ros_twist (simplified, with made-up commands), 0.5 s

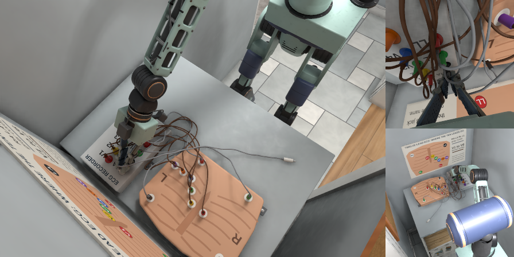R 787 -150 76, 64 -1 -77, 2 100 0, 10. Base. Camera 800 171 828, -28 -28 -92, -61 79 -5

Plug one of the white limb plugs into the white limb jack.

twist: {linear: {x: -0.001, y: 0.001, z: 0.000}, angular: {x: 0.00, y: -0.04, z: -0.01}}
gripper: {position: 0.000}
cmd_vel: {linear: {x: 0.000, y: 0.000}, angular: {z: 0.000}}
